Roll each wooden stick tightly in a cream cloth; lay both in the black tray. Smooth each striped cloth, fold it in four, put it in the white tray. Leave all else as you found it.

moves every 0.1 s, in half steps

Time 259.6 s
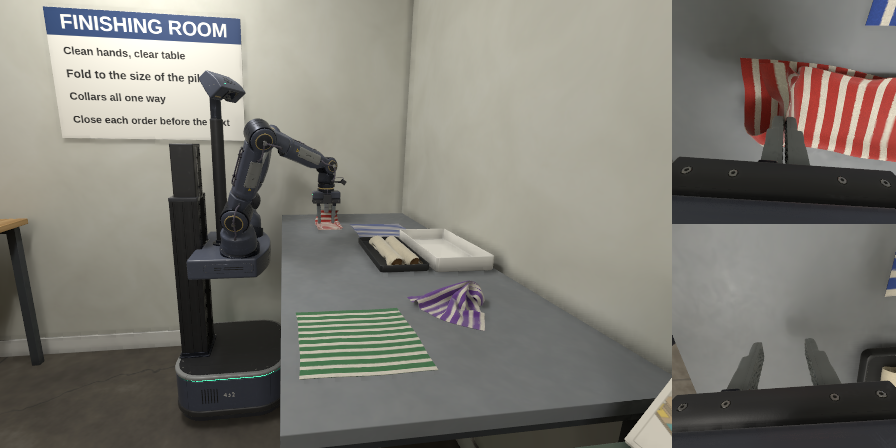C513 R492580611500600500599500515045e436494563 L490587702499600507514507401003e422493708

L496512518493500498500
L497514522491500499500
L495516523494500500500
L496520520496500499500
L496526518
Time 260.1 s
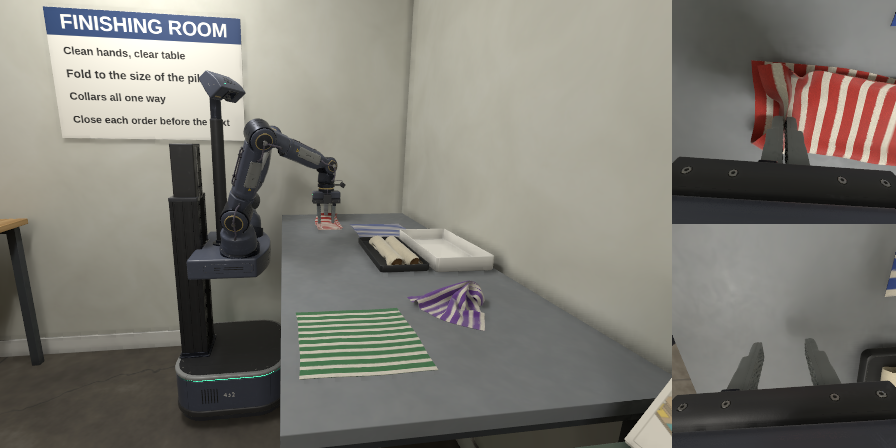C513 R492580611500600500599500515045e436494563 L490592708499600501514501401003e422494712

L497526516
L496524512
L496520508
L497514503
L498508501
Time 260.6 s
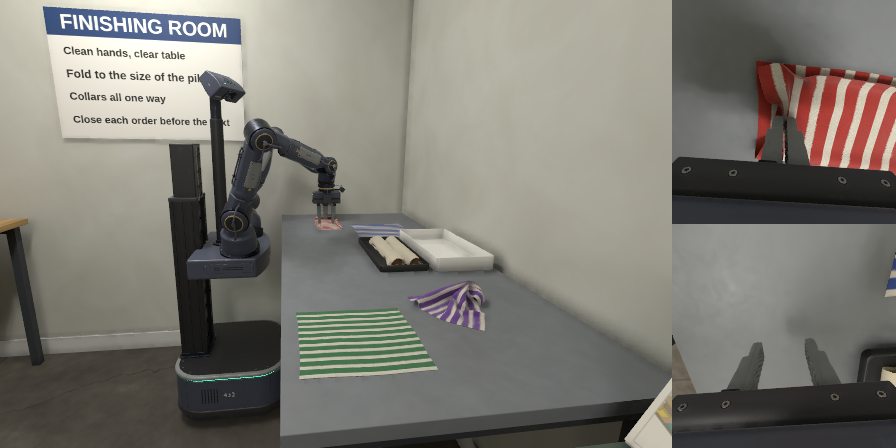C513 R492580611500600500599500515045e436494563 L489598710499600501514501401003e425495713

L500504500
hold
hold
L497500503497500499510
L496502508497500499516
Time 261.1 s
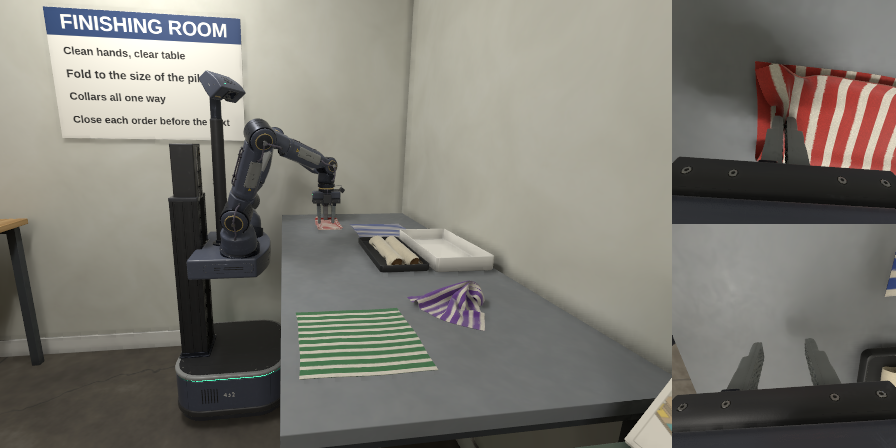C513 R492580611500600500599500515045e436494563 L489598711500600500514500401003e425495713

L496502508497500499500
L498500507497500499521
L496502508
L497502510500500500513
L497502510
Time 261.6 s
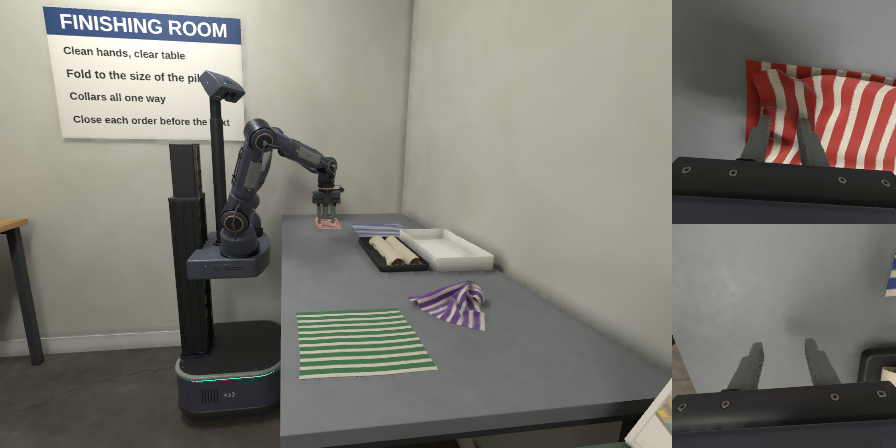C513 R492580611500600500599500515045e436494563 L489598713500600499514499401029e424495714

L496502508500500500507
L496502508
L496502508498500501506
L496502508
L498502507500500500506
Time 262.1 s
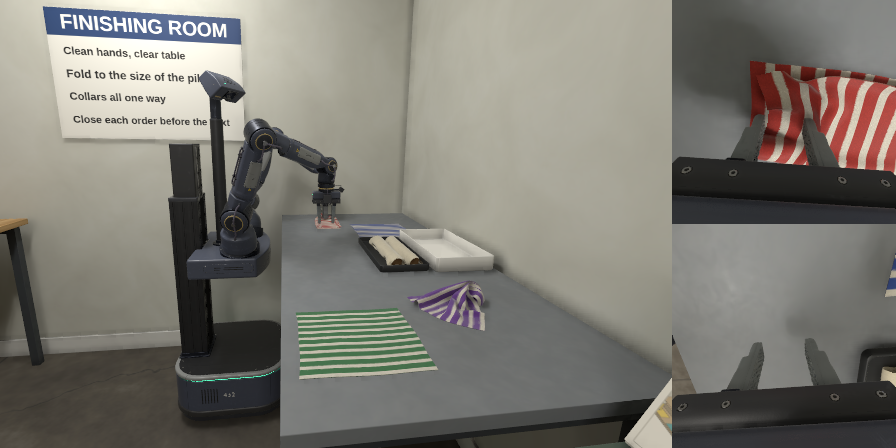C513 R492580611500600500599500515045e436495563 L489598714500600498514498401047e424495715

L498502507
L496502508497500499507
L497502510
L496502508
hold
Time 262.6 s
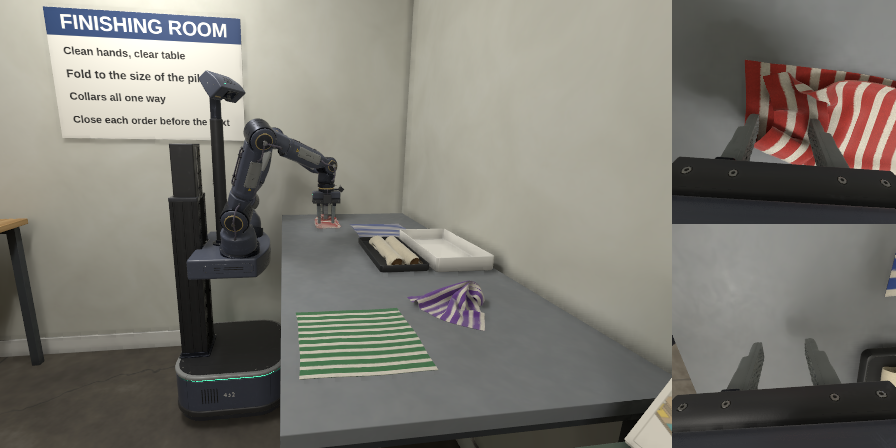C513 R492580611500600500599500515045e436494563 L489598716501600497514497401054e423495716

hold
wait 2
L499502503504500501500
L497500503510500503500
L496498501511500502500
L499498503509498501500
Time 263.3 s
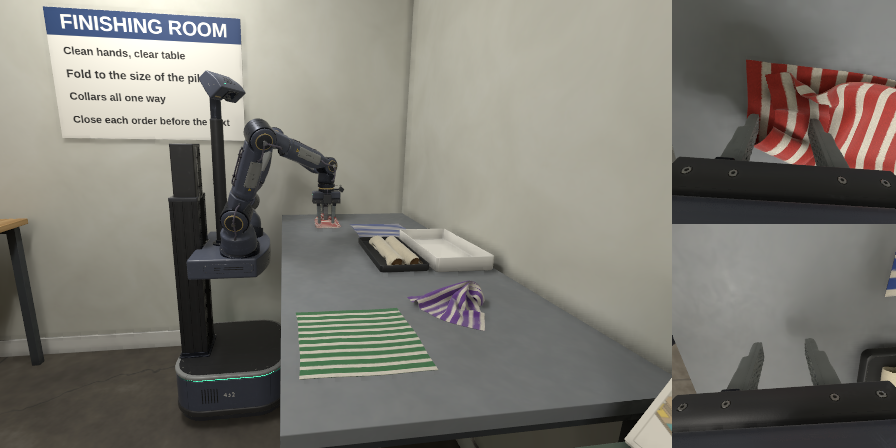C513 R492580611500600500599500515045e436495563 L488598717499600503514503401054e424495714

L498500507
L497502510503500501500
L496502514
L494502515
L494502515
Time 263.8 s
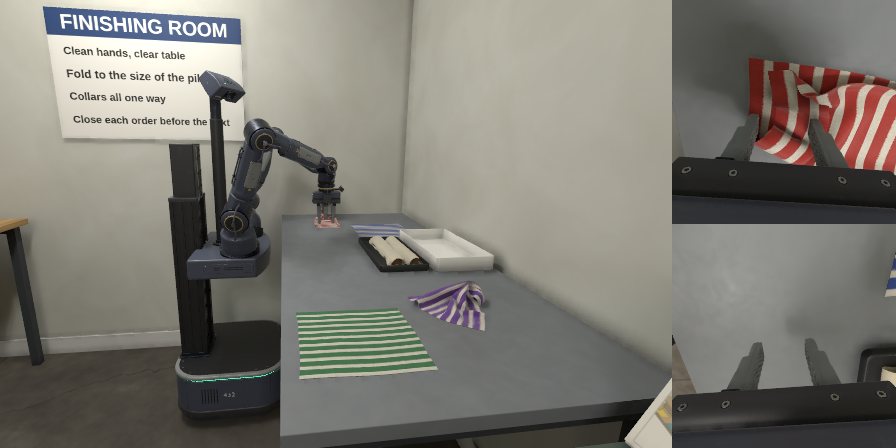C513 R492580611500600500599500515045e436494563 L488598719499600504514505401054e424495714

L494502515
L495502516
L497502516
L496502512
L497502510
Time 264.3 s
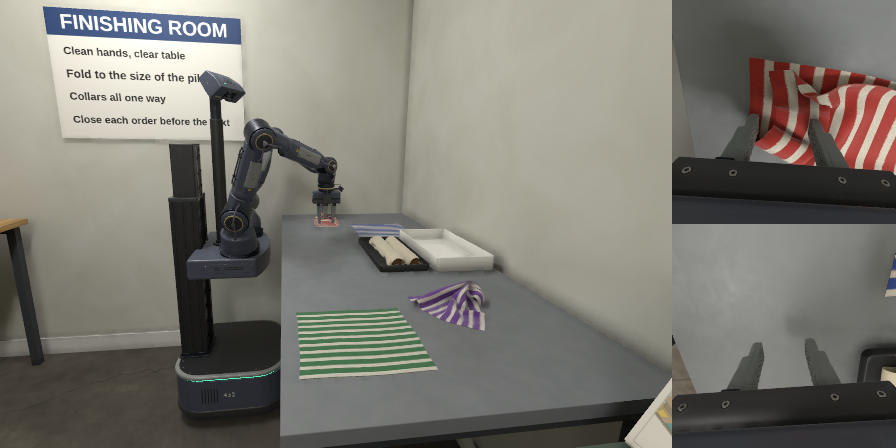C513 R492580611500600500599500515045e436494563 L488598722499600504514504401054e424495715

hold
hold
hold
L496496501500500500503
L496490501499500498505
L498482501499500498500
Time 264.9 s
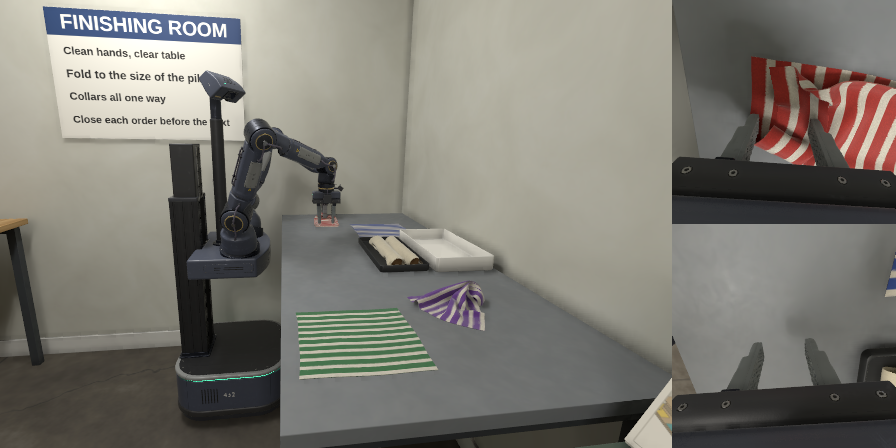C513 R492580611500600500599500515045e436495563 L487597724499600504514504401054e423495716

L497476499497500499500
L499474498
L499472498497500499500
L501464496
L501456491
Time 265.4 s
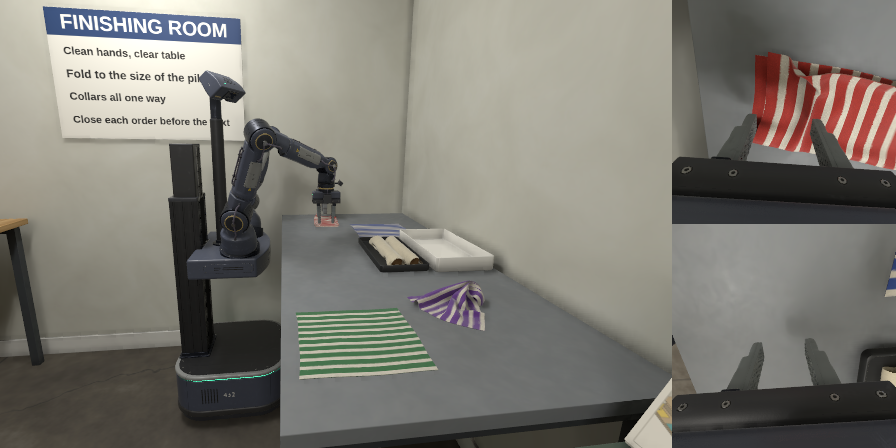C513 R492580611500600500599500515045e436494563 L488590723500600502514502401059e419494716

L502450487498500501500
L503452484
L502458487
L502468489
L501482496
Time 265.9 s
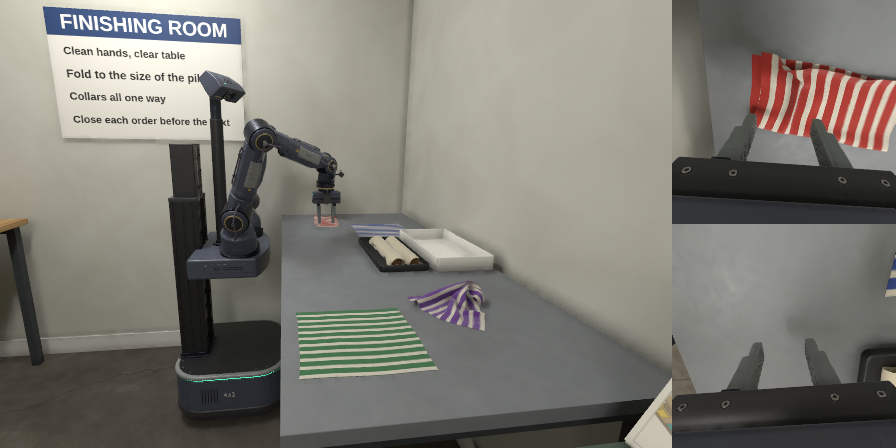C513 R492580611500600500599500515045e436494563 L489578720500600501514501401059e415492715

hold
hold
hold
hold
L501512489500500500497
L506524479
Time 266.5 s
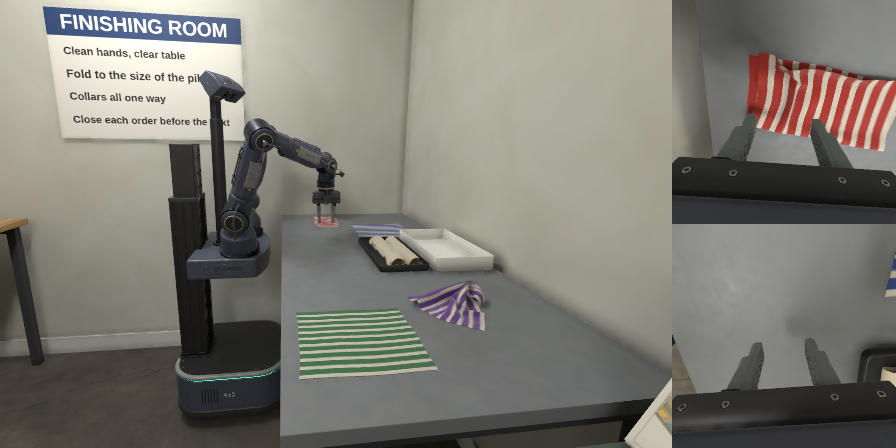C513 R492580611500600500599500515045e436494563 L489580718500600501514501401059e416492715

L509532471502502499500
L510536467
L508542468502500499497
L508542474
L505540484502500499497
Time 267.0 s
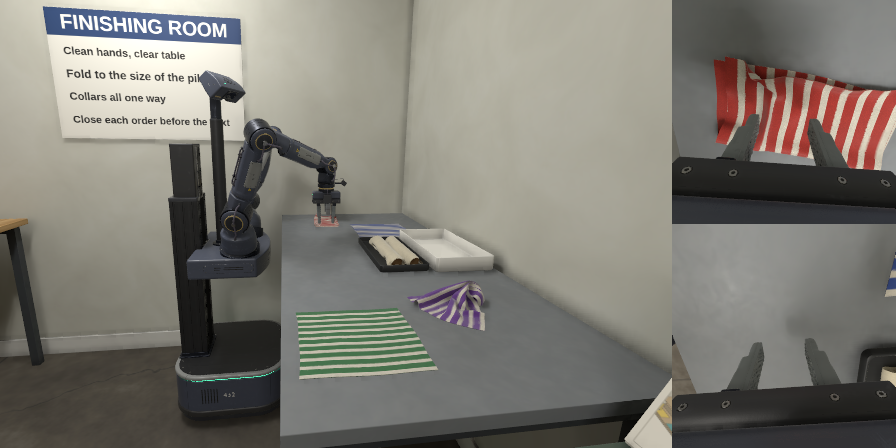C513 R492580611500600500599500515045e436494563 L492591711500600503514503401050e423494712

L502538489
L500532494500500500497
L499524496
L499516498500500500497
L498510501
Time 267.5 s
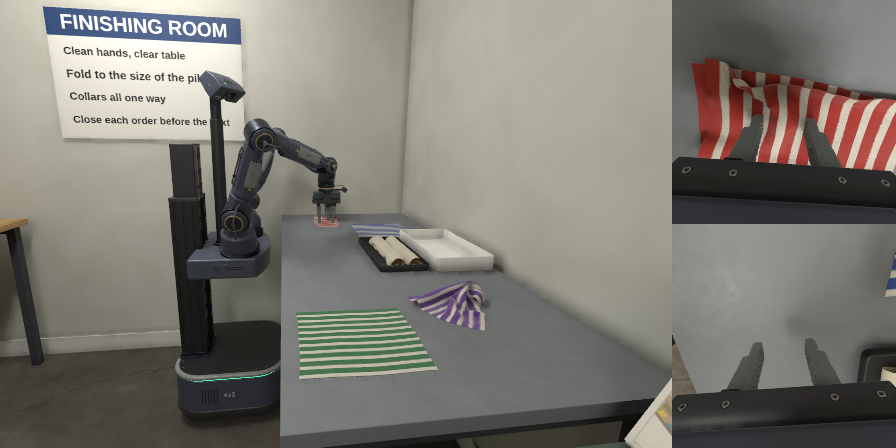C513 R492580611500600500599500515045e436494563 L492598709499600503514503401044e427496712

L498506501500500500497
hold
L500502500500500500497
hold
L498502501500500500497
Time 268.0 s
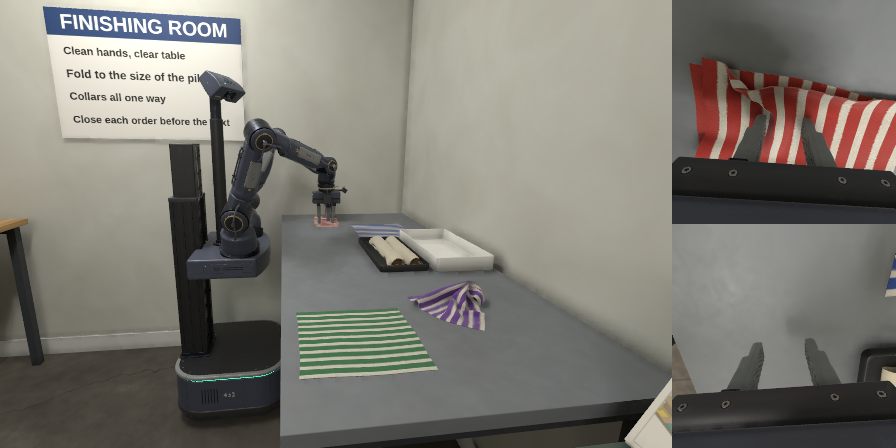C513 R492580611500600500599500515045e436494563 L492598709499600503514503401035e428496712

hold
L498500501502500499497
hold
L498502501500500500497
hold
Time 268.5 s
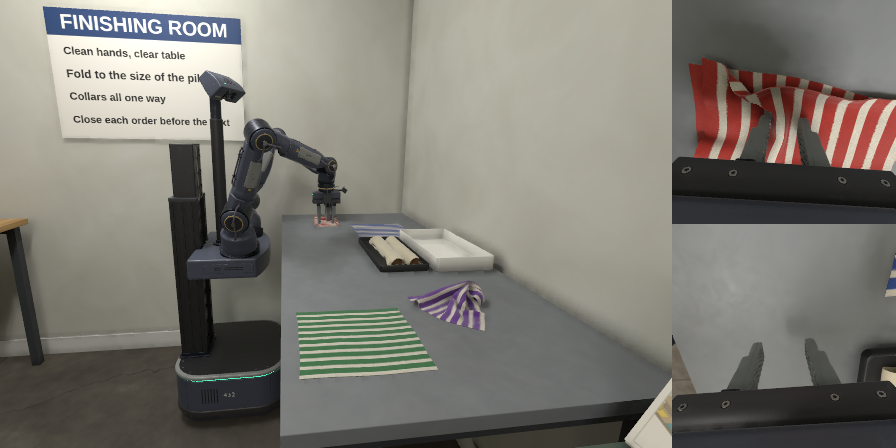C513 R492580611500600500599500515045e436495563 L492598709500600503514503401030e428496712

L498500501500500500497
hold
L497500503502500499497
L496500508
L497500510500498500500
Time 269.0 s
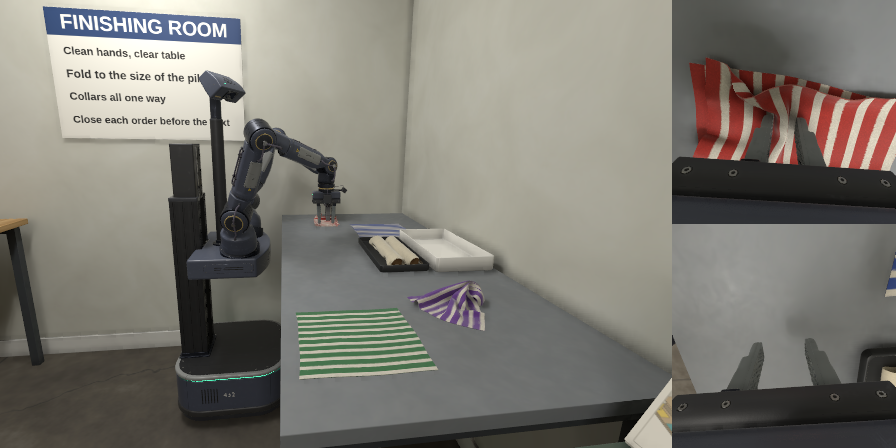C513 R492580611500600500599500515045e436494563 L492598710500600503514503401024e427496712

L497500510
L497500510500500500509
L497500510
L497500510500500500516
L498500507
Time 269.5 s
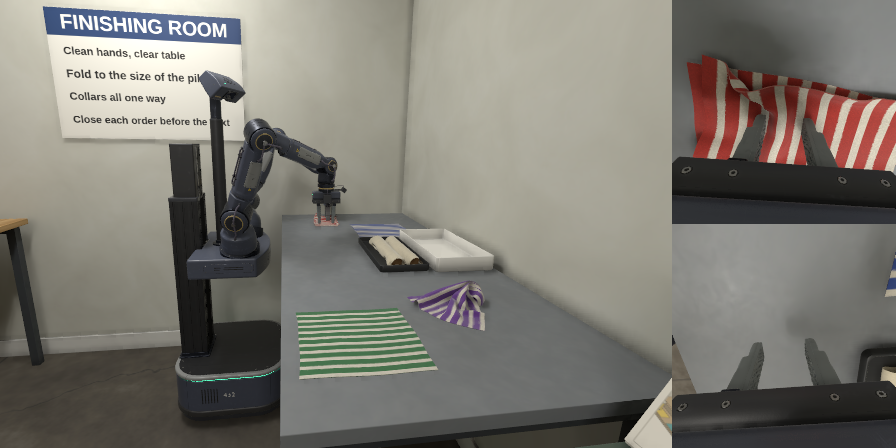C513 R492580611500600500599500515045e436494563 L492598712500600502514502401040e427496713

L498500507500500500508
L497500510
L497500510499500498507
L497500510
L496500508500500500507
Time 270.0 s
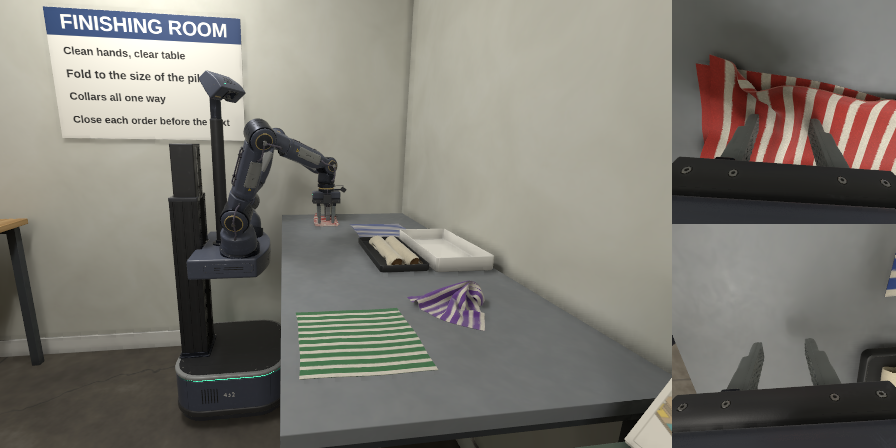C513 R492580611500600500599500515045e436494563 L491598715500600502514502401061e426496714

L498500507
L498500507500500500507
L496500508
L496500508500500500507
L496498508
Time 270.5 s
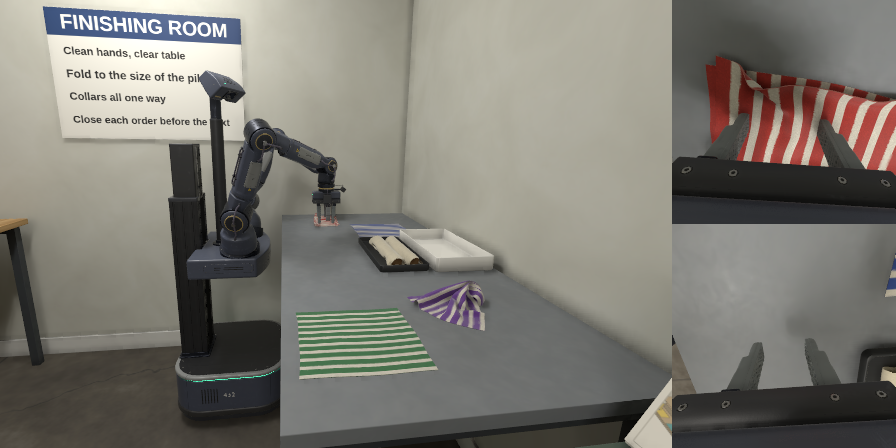C513 R492580611500600500599500515045e436494563 L491598717500600501514501401075e426496715

L498500507500500500506
L499500509
L496498508500500500507
L496498508
L496500508500500500508
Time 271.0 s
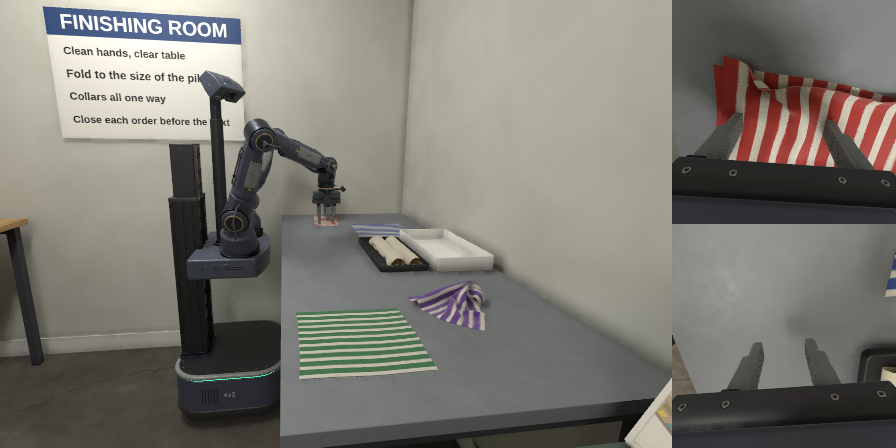C513 R492580611500600500599500515045e436494563 L491598719500600501514501401089e426496715

L498500507
L498498507
hold
hold
hold
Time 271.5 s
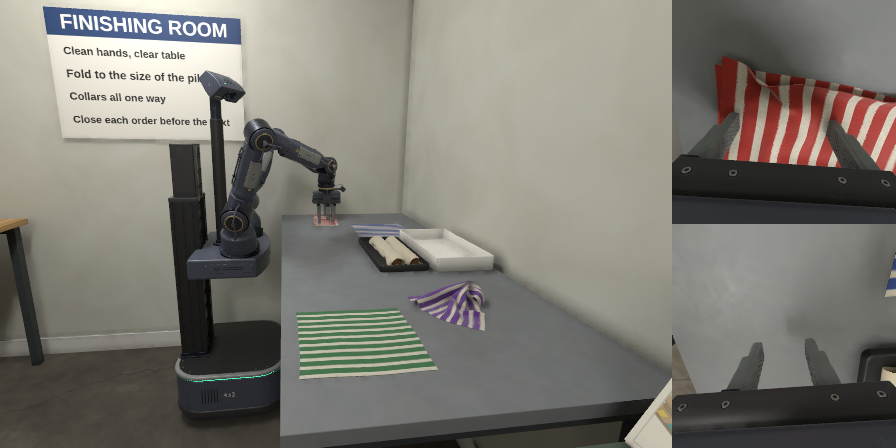C513 R492580611500600500599500515045e436494563 L491598720500600501514501401097e425496716

L497488499500500500497
L499476496
L497470492
L497470491499500498497
L499476484
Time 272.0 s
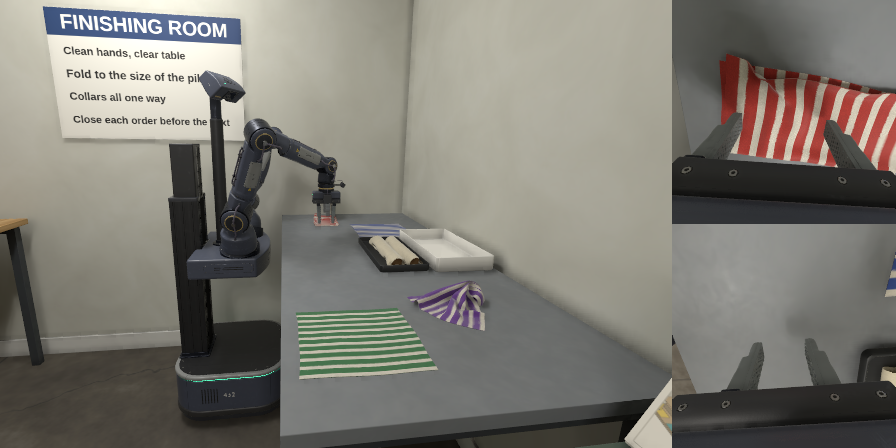C513 R492580611500600500599500515045e436494563 L490592718500600500515500401091e422495715

L500482470500500500497
L502488449
L503490429502500499497
L505492416
L503494410503500501497
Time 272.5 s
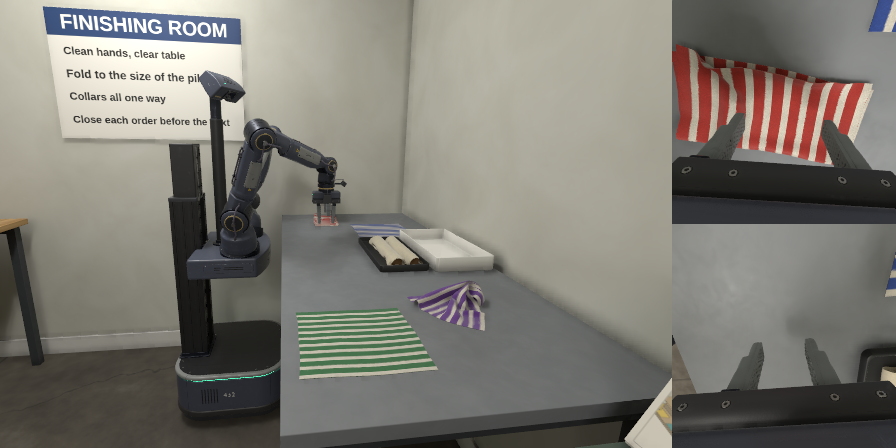C513 R492580611500600500599500515045e436494563 L492589701500600502515502401081e423494711

L502500413
L503504416502500499497
L501512423502500499500
L500520432503500501497
L498524456
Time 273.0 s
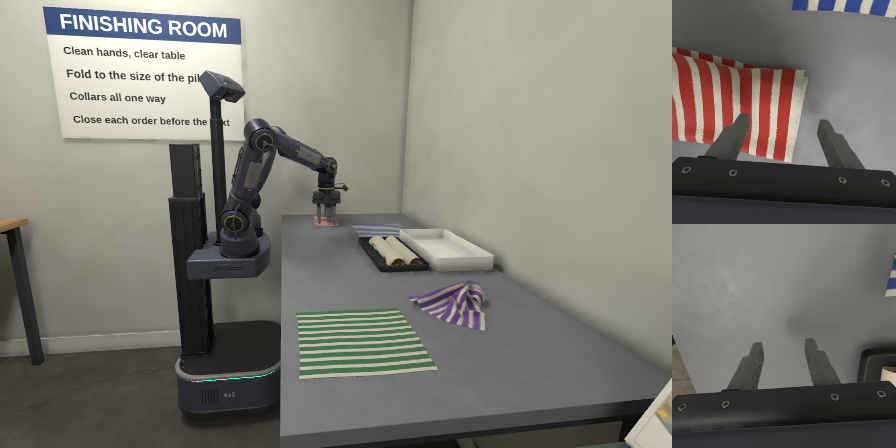C513 R492580611500600500599500515045e436494563 L492593680499600504515505401076e429494702

L497522480500502500497
L498518494
L499516496500500500497
L497510499
L498502501499500498497
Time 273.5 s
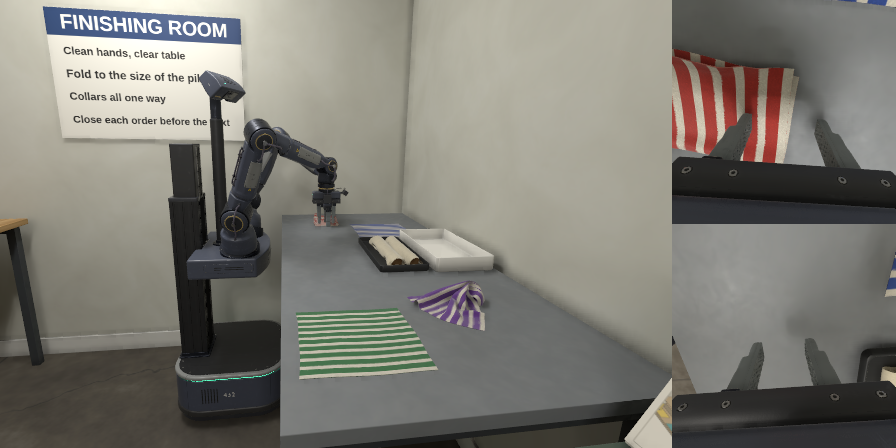C513 R492580611500600500599500515045e436494563 L492597678499600505514505401066e432495700

hold
L498498501500500500497
hold
L498498501500500500497
hold
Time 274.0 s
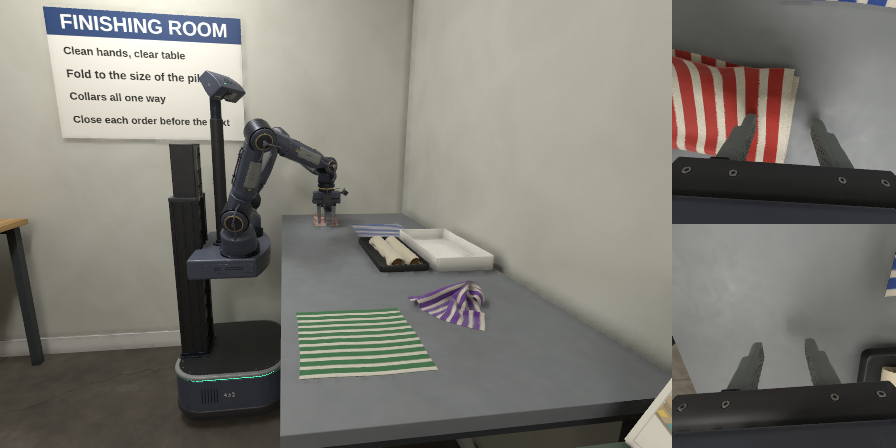C513 R492580611500600500599500515045e436494563 L492597679500600504514504401061e431495700

L498498501500500500497
hold
L500500500500500500497
hold
L498498501500500500497
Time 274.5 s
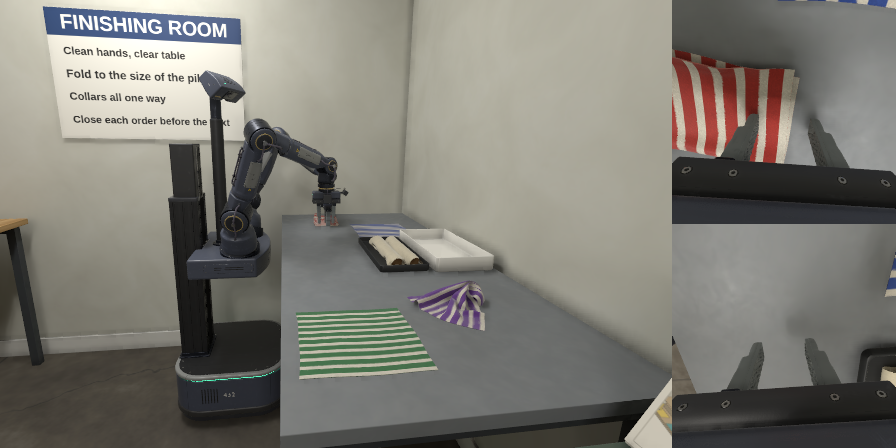C513 R492580611500600500599500515045e436494563 L492597679499600505514505401051e432495700

hold
L496500501499500498497
L496502506
L492502509500500500500
L494504508
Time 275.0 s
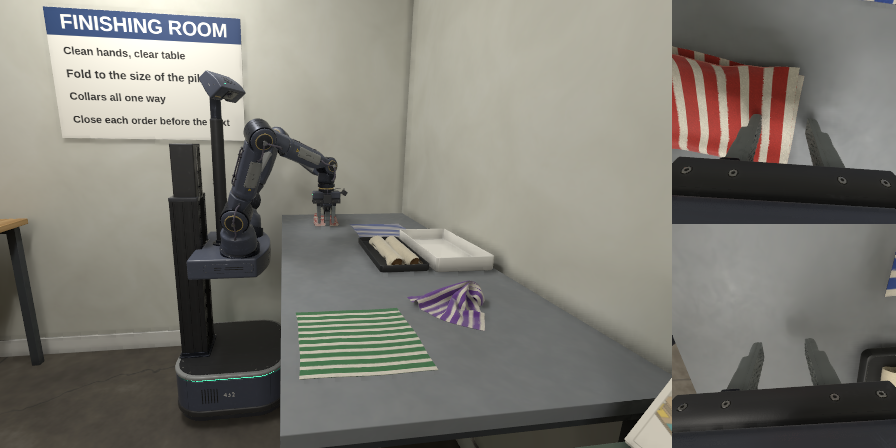C513 R492580611500600500599500515045e436494563 L491598680500600504514504401049e431495700

L496504506
L496506501
L498504501
L500504500
hold
hold
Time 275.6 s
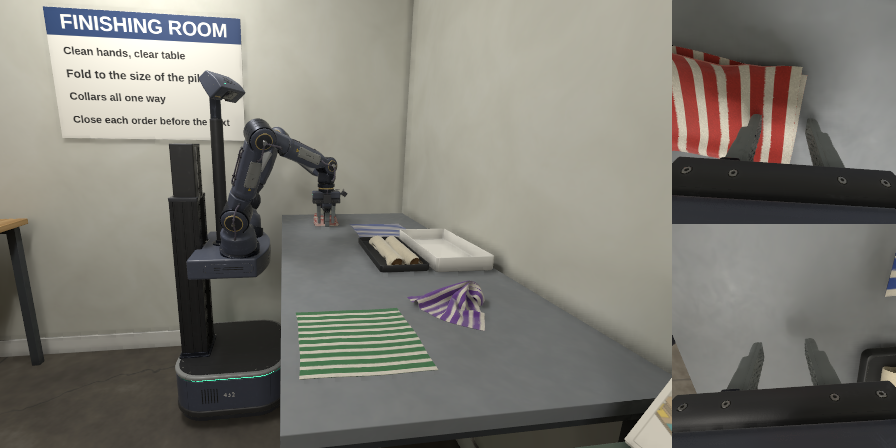C513 R492580611500600500599500515045e436494563 L491599680499600504514504401048e431495701

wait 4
L500504500500500500500
L498504501497500499496
L499504503
L499502504500498500492
L498502505
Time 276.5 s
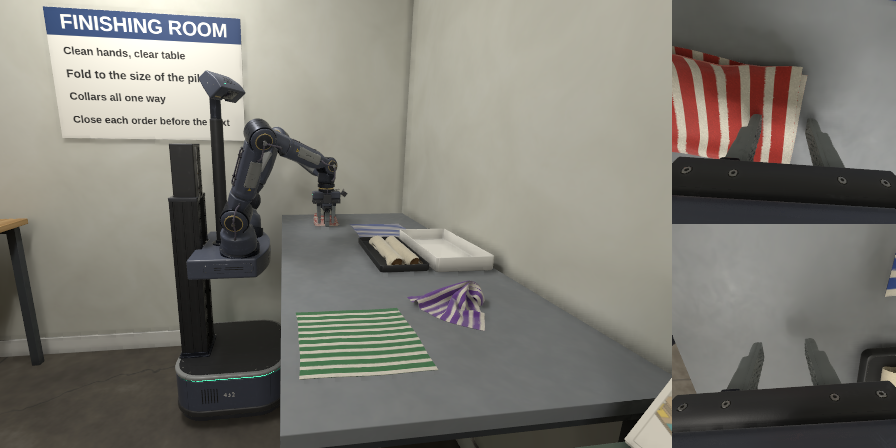C513 R492580611500600500599500515045e436495563 L491599680500600503514503401048e431495701

L498504505502500499488
L498504505
L498504505500500500495
L496504508
L496504506501500502496
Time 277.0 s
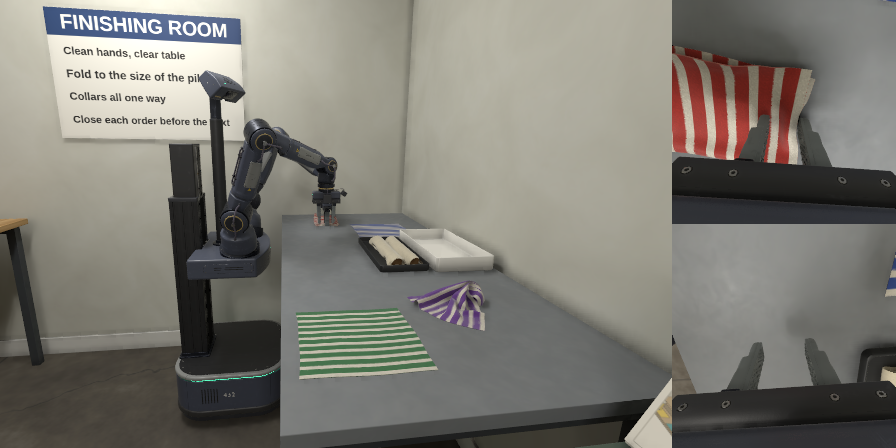C513 R492580611500600500599500515045e436494563 L491599682500600504514504401031e431495701

L496504506
L496504506502500499496
L496504508
L496504506500500500497
L496504508501500502500
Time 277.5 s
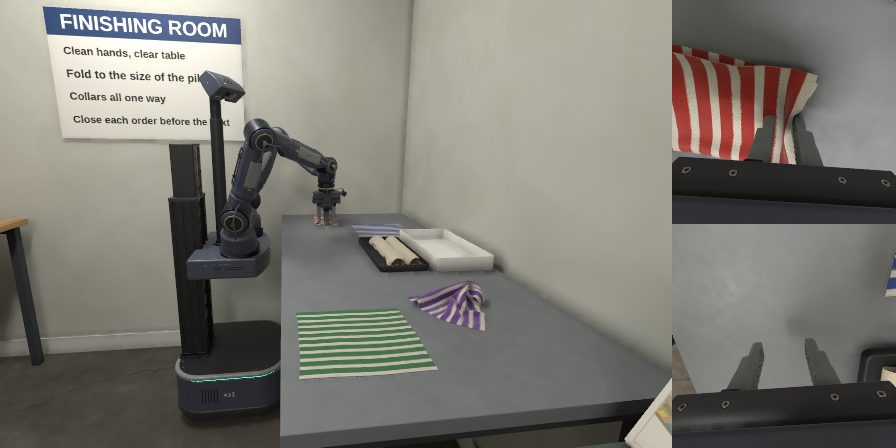C513 R492580611500600500599500515045e436495563 L491599683500600505514505401020e431495702

L496504506503500501495
L496504506
L498504505503500501497
L496504506
L498504505
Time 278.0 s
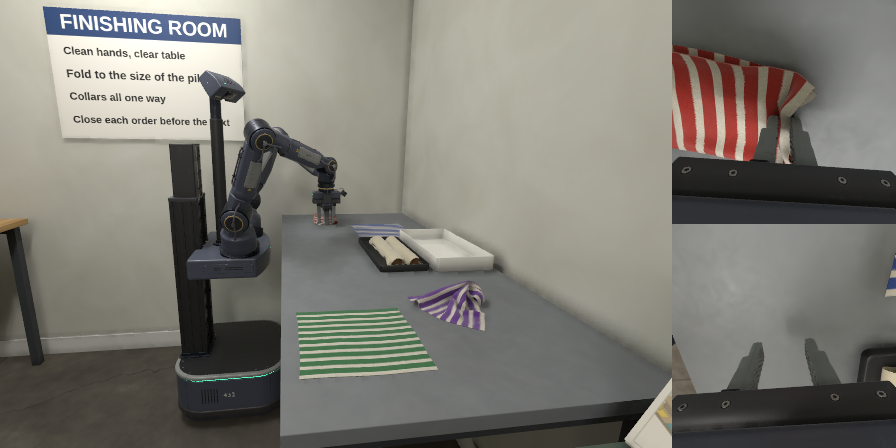C513 R492580611500600500599500515045e436494563 L491599684499600507514507401013e431495701

hold
hold
hold
L497504503500500500496
L496502506500500500494
L496502508
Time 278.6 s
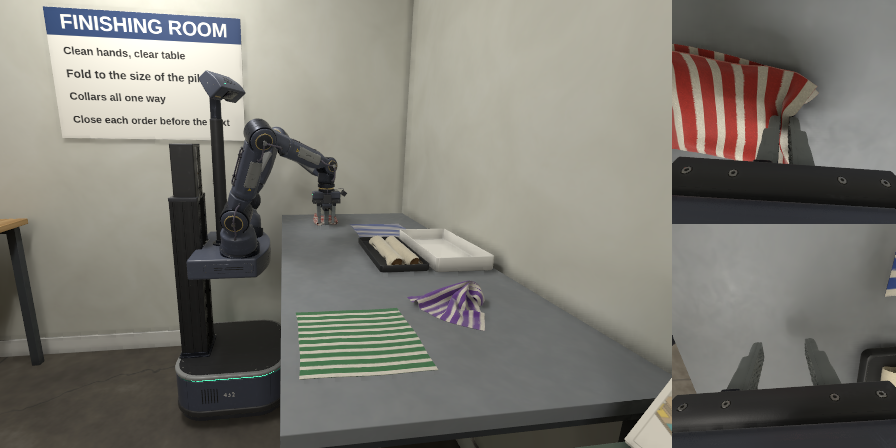C513 R492580611500600500599500515045e436495563 L491599685499600507514507401009e430495702

L496504508
hold
hold
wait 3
L497492503
L498482505497500499500
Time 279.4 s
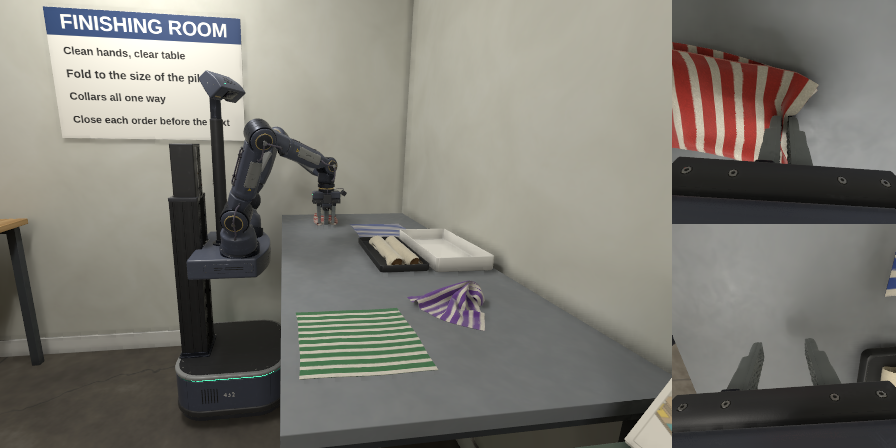C513 R492580611500600500599500515045e436495563 L491598686499600507514507401006e430495702

L498474505496500499500
L496470508494500500500
L498472511493500498500
L496472518491500499500
L496474525489500499500
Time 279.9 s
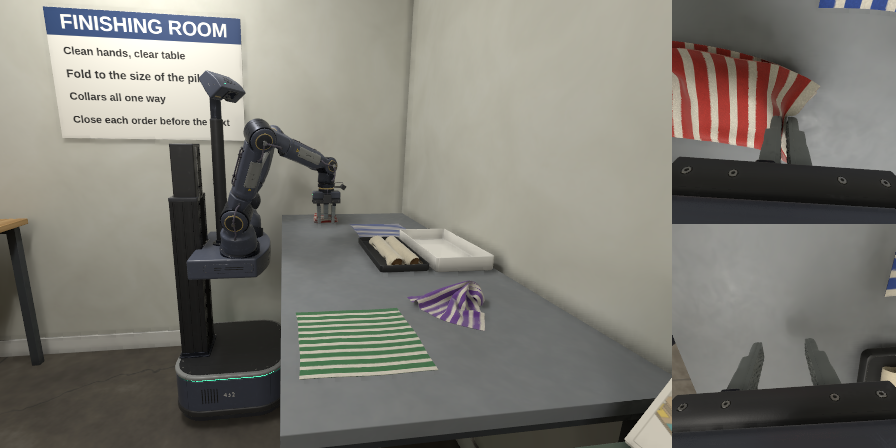C513 R492580611500600500599500515045e436494563 L490591689500600501514501401005e425493707

L497476528489500498500
L496480525491500499500
L496482518493500498500
L497490510
hold
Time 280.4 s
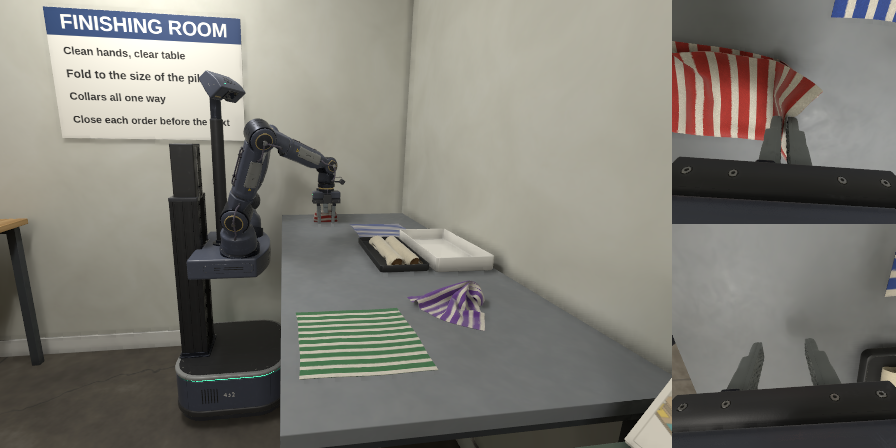C513 R492580611500600500599500515045e436494563 L490586694502600493514493401005e420492711

hold
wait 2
L499496509
L498492520498502501500
L500488530496504499500
L499488534496504499500
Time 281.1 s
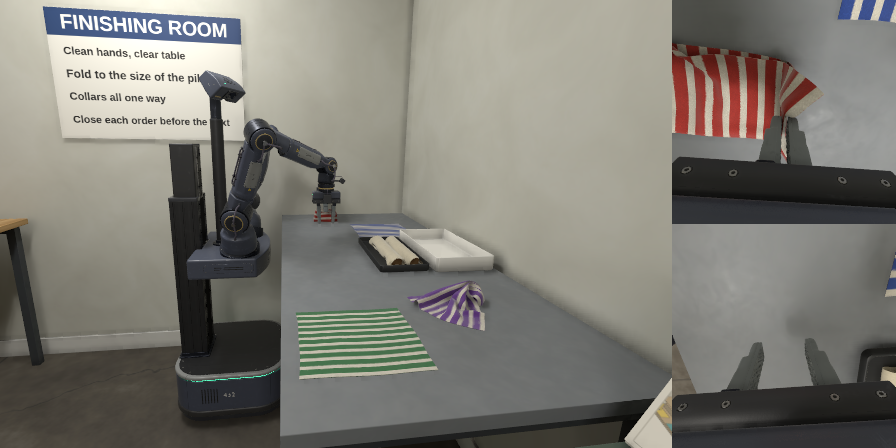C513 R492580611500600500599500515045e436494563 L490585698501600492513492401005e419493712

L498488537496504499500
L498488539496504499500
L497492541496504499500
L497496541497504499500
L498502543497504499500
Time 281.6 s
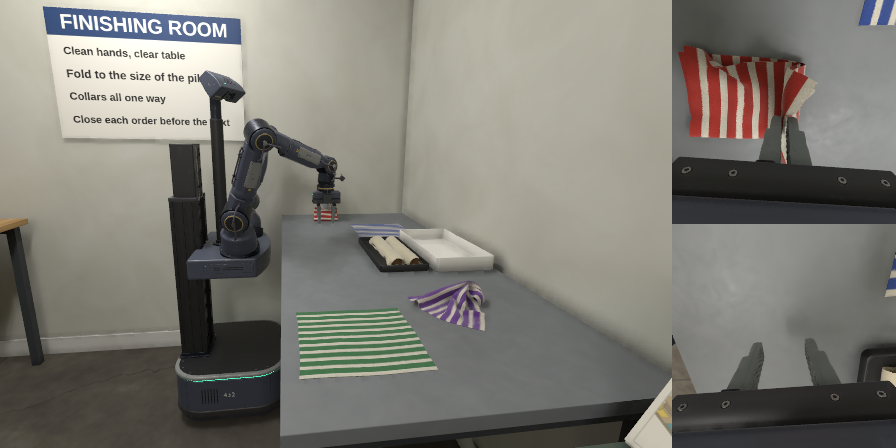C513 R492580611500600500599500515045e436494563 L490583708501599488509488401005e417493716

L498506545497504499500
L497510546497502499500
L497512541497502499500
L497512535497502499500
L498514530497502499500
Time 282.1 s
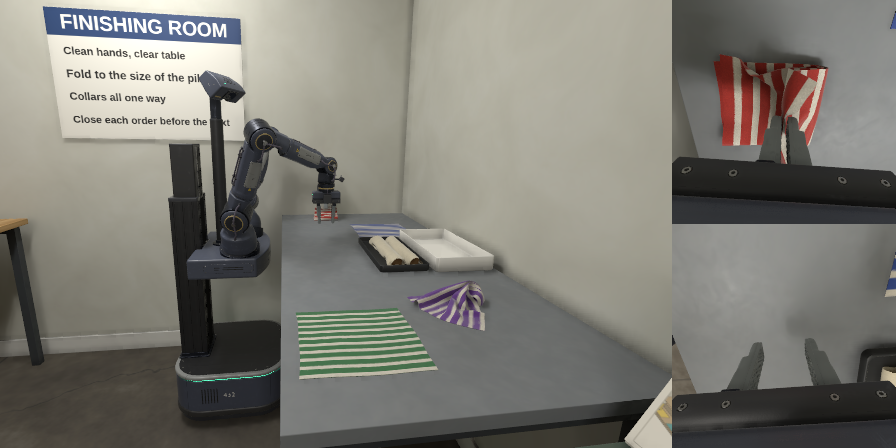C513 R492580611500600500599500515045e436494563 L489585719502599485506485401005e418495719

L498518524497502499500
L498520520
L498520518499502498500
L497520516
L498516513
